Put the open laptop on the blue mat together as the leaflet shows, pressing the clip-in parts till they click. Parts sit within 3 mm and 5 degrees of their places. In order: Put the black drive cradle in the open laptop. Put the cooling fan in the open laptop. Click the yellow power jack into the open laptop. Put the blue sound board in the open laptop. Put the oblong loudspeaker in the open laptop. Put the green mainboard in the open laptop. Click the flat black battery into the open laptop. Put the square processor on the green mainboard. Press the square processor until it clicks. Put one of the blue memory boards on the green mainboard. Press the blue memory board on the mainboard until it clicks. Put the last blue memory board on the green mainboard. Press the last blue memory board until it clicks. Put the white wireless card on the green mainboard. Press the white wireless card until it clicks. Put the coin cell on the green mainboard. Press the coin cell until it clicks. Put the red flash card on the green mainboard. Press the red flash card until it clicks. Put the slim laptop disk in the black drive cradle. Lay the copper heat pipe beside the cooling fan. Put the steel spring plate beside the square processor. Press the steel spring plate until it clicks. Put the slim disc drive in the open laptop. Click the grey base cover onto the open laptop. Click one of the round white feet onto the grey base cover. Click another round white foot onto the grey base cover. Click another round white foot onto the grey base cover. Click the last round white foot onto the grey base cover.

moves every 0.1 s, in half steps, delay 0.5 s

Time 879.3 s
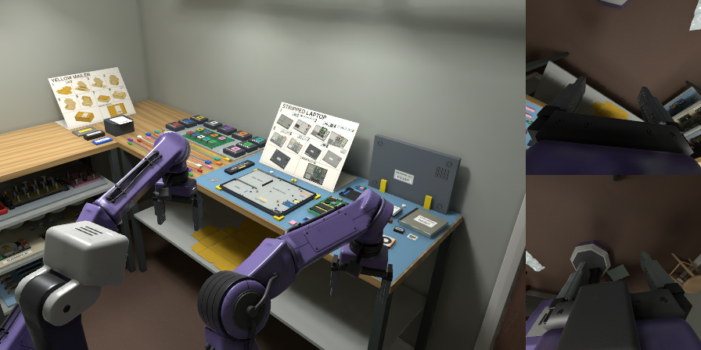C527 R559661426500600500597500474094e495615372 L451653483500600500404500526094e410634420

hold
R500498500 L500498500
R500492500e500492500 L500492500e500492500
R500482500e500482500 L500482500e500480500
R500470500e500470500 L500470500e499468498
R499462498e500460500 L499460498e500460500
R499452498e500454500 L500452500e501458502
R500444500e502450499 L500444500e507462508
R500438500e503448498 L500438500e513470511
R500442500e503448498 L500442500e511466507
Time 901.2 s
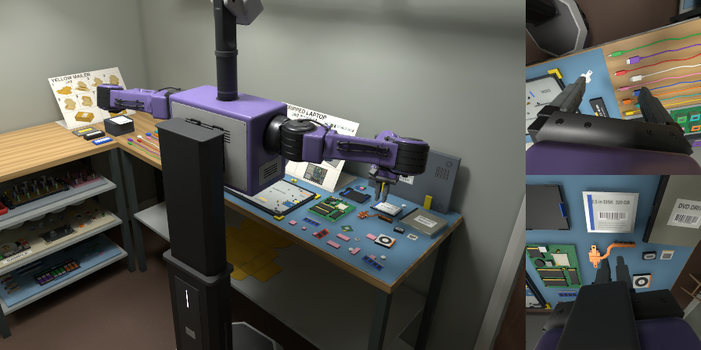C527 R612688586500600499583499444014e602608507 L435677668500600500463500593094e366607623

hold
R503500503
hold
hold
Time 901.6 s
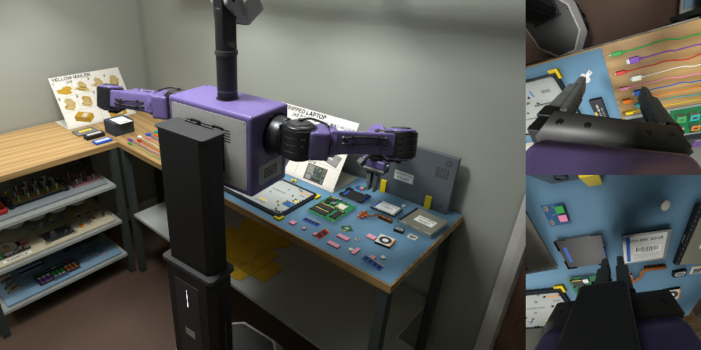C527 R611692610500600499575500434014e602611530 L435677668500600500463500593094e366607623

hold
hold
hold
hold
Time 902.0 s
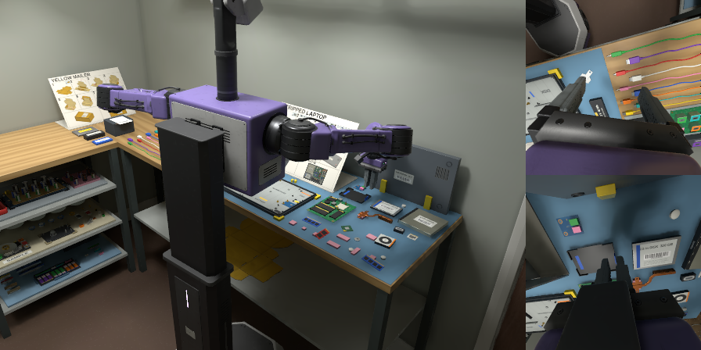C527 R611692613500600500574500433014e602611533 L435677668500600500463500593094e366607623

R494514491
R487530484
R485546481
R489550486
R494546491e497524500
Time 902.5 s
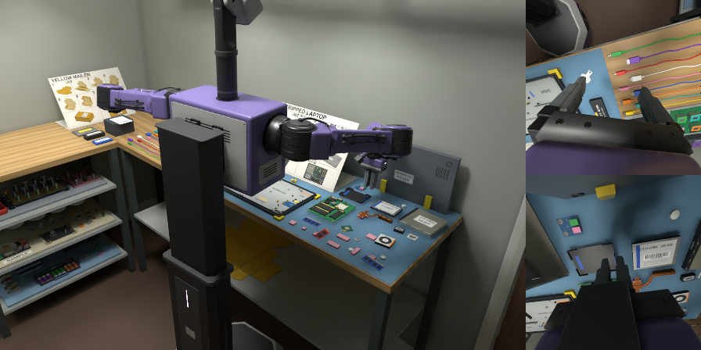C527 R611692613500600500574500433014e602611533 L435677668500600500463500593094e366607623

R497536497
R499520499
hold
hold
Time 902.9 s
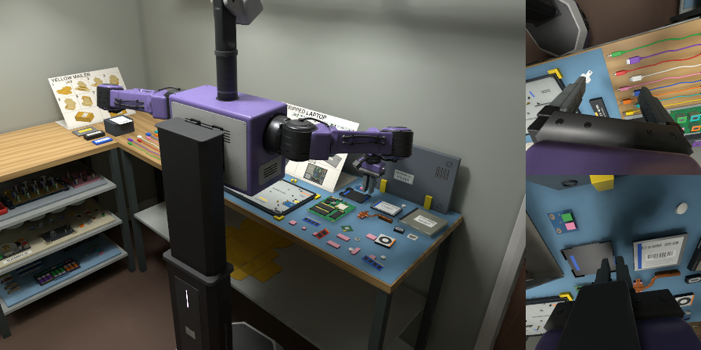C527 R609698610500600500574500433014e602612532 L435677668500600500463500593094e366607623

R500500500
hold
R501500501500500500486
R500500500
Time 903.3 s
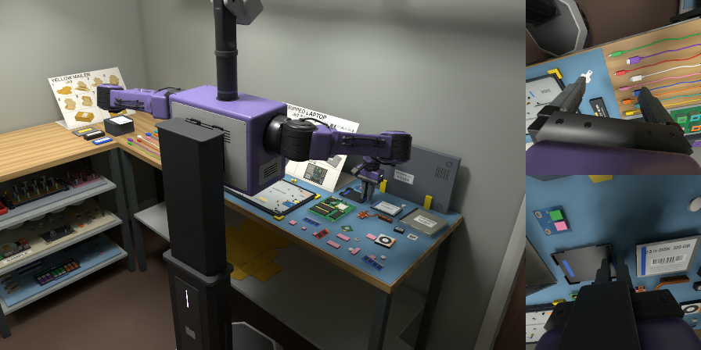C527 R608704610500600500574500433014e602616532 L435677668500600500463500593094e366607623

hold
hold
hold
hold
R499472499
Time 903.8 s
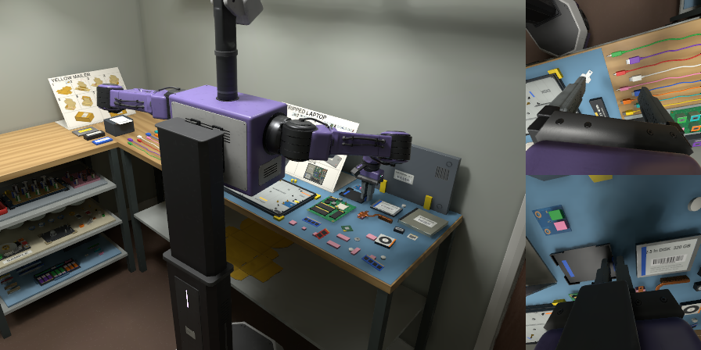C527 R608704610500600500574500433012e602616532 L435677668500600500463500593094e366607623

R492446491
R464436463
R427452431500502500500e510474424
R391474428e505488434
R368488447
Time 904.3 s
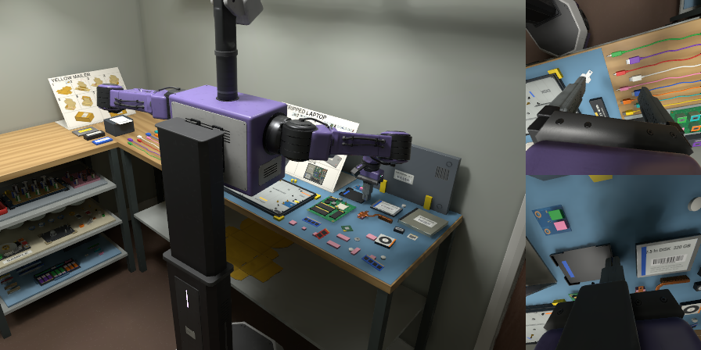C527 R608704609500600500574500433001e602616532 L435677668500600500463500593094e366607623

R352498480
R347502504
R346502522e493504576
R347500529e487506593
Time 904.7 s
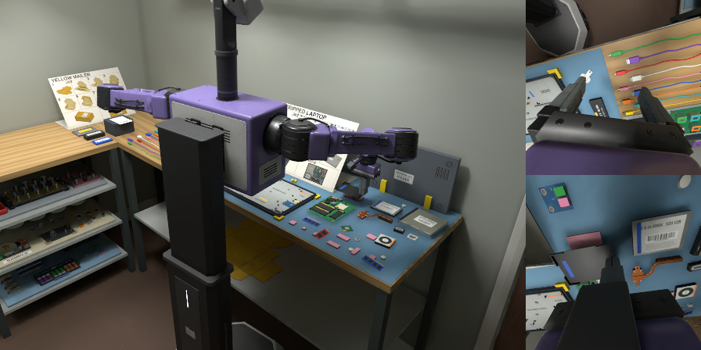C527 R598694601500600501574500432001e603610521 L435677668500600500463500593094e366607623

R348500533500502500500e477510609
R351498536e466504620
R352500540e454510622
R352500543e442510624
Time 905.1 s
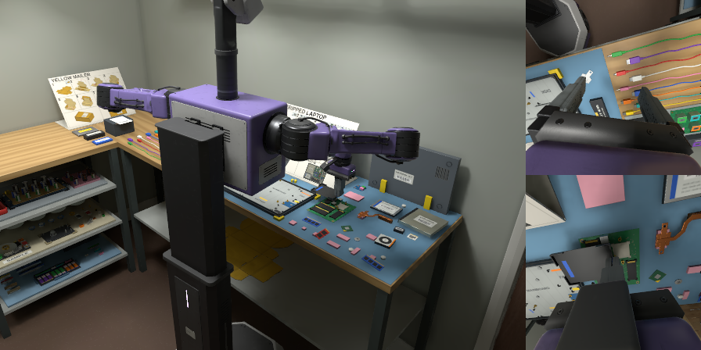C527 R575693599501600501574500432001e603610523 L435677668500600500463500593094e366606623

R351500545e429510622
R351500545e416512618
R352500546e407510610
R352502546e395516602
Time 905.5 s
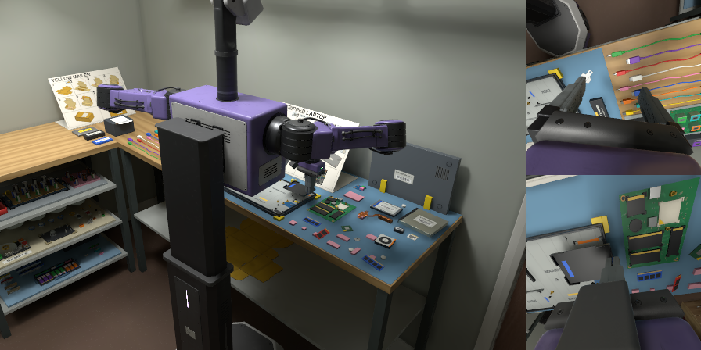C527 R548693605501600500573499432001e600611542 L435677668500600500463500593094e366607623

R357508545e390516590
R364514543501502501500e389524575
R393524534e406530552
R428532523
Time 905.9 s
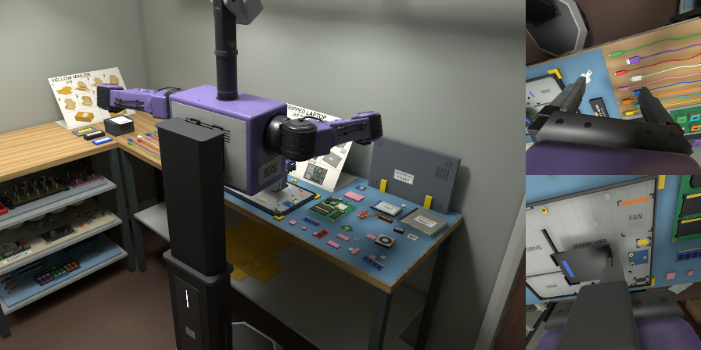C527 R522693613501600500573499432001e588612564 L435677668500600500463500593094e366607623

R464526512
hold
hold
hold
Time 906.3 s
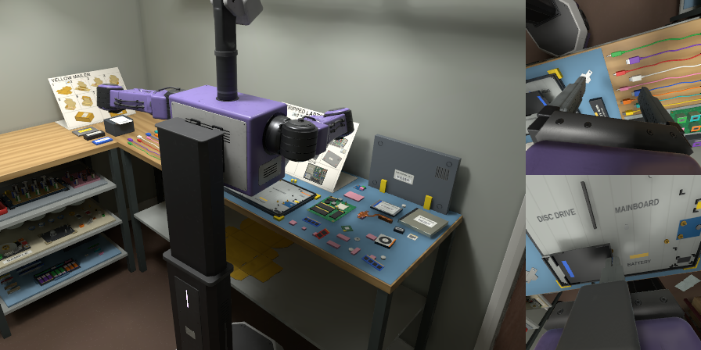C527 R496695620501600500573499431001e569615581 L435677668500600500463500593094e366607623

hold
hold
R500500500
hold
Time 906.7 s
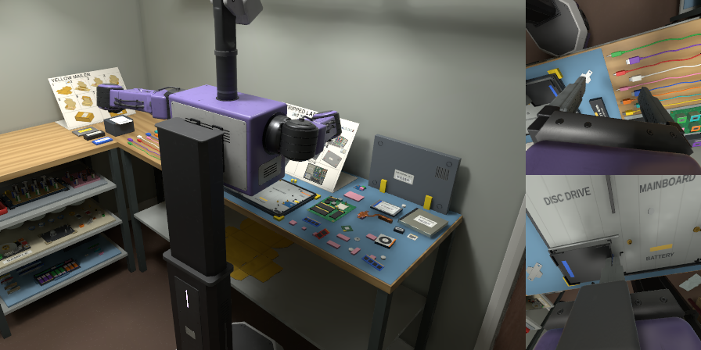C527 R489699623501600500572499431001e559619585 L435677668500600500463500593094e366607623

hold
R500504500
R499510499
R499514499
R499514499
R500512500
R501508499
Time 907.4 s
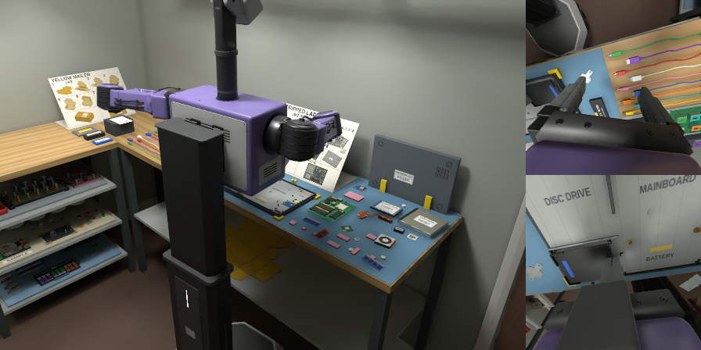C527 R489699623501600500572500431001e560619585 L435677668500600500463500593094e366607623

R501504499
hold
R500502500
hold
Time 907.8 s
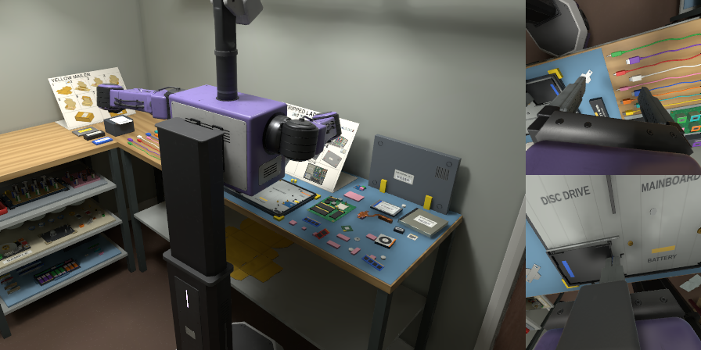C527 R489701623501600500572500431001e559620585 L435677668500600500463500593094e366607623

hold
R500502500500500500512
hold
R500500500
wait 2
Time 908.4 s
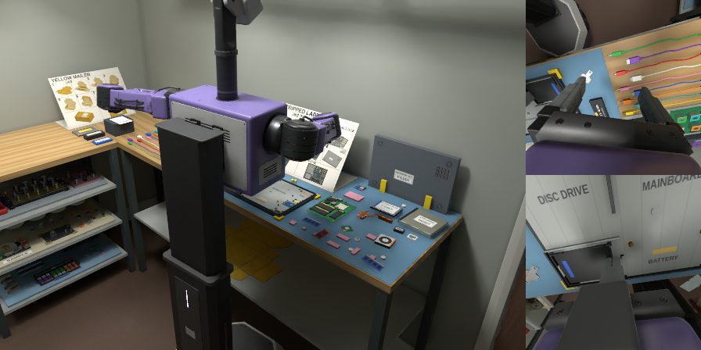C527 R489702622500600500572500431001e559620585 L435677668500600500463500593094e366607623

hold
R500496500
R500488500
R500480500
R501476499e506490500
R501478499
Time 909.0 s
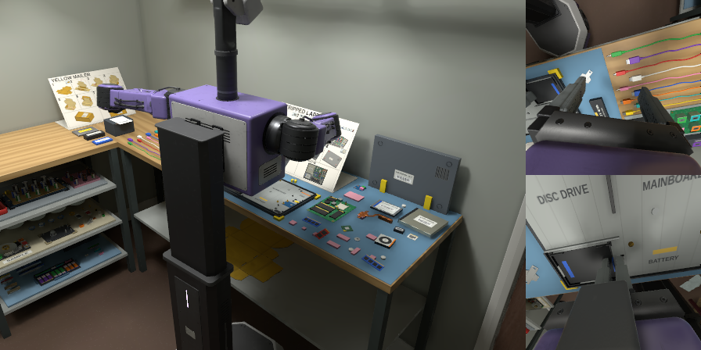C527 R489702622500600500572500431013e559620585 L435677668500600500463500593094e366607623

hold
hold
R500500500
hold
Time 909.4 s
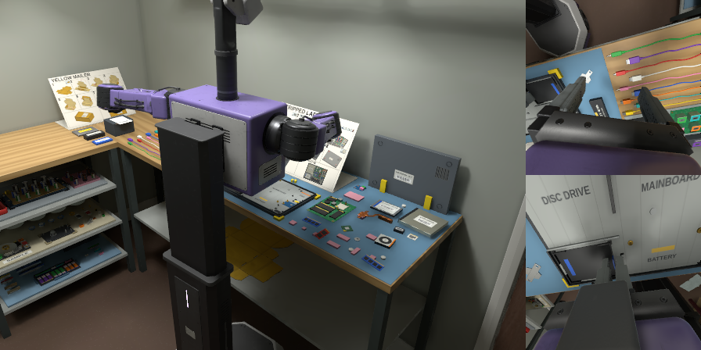C527 R489700622501600500572500431013e559619585 L435677668500600500463500593094e366607623

hold
R517490489500498500540
R539482476500498500540
R574480456500498500540e573480463
R603488436500498500523e600484439
R621494424e611488419
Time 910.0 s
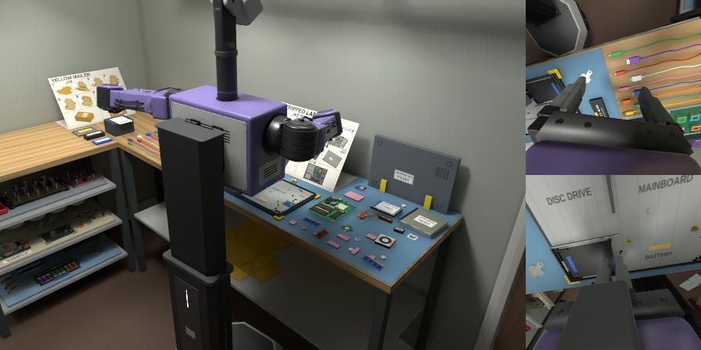C527 R489698622501600500572500431013e560618585 L435677668500600500463500593094e366607623

R627498418500498500500e613482404
R628498417497496500500e606480391
R628500417e596484378
R630498418499496499500e585488364
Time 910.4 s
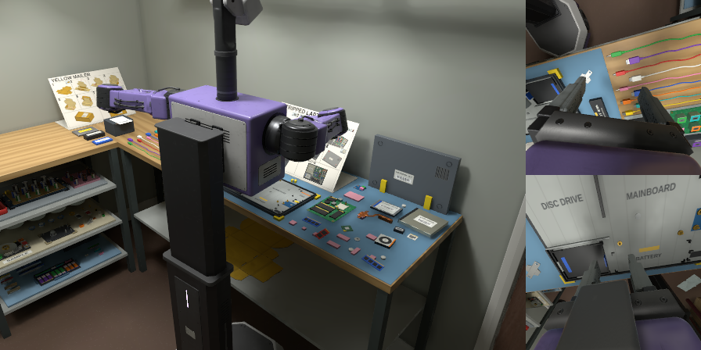C527 R497695618501600501573500432065e571614579 L435677668500600500463500593094e366607623

R628500417499496499500e574486352
R628500417e560488341
R628500417499496499500e543488332
R630500418499496499500e525490328
